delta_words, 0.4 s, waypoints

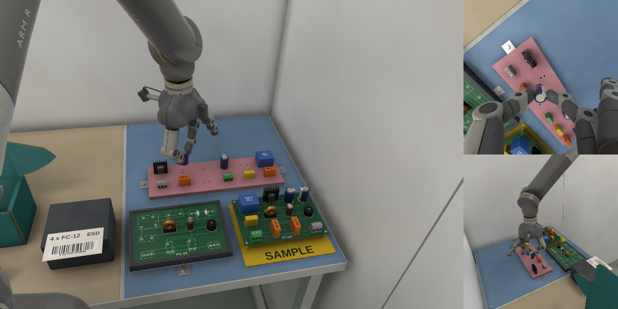R -86 545 683, 2 100 5, 41 -6 91, 17, tips 0 -22 175, 30 107 171, 0 18 178, -30 107 171. Base. Camera 633, 4 63 78, 100 -6 0

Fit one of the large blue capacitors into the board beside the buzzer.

R right 30 up 2 near 57 ccw 34 close 14t500509497i500499501m500486495r500496502 B500500500
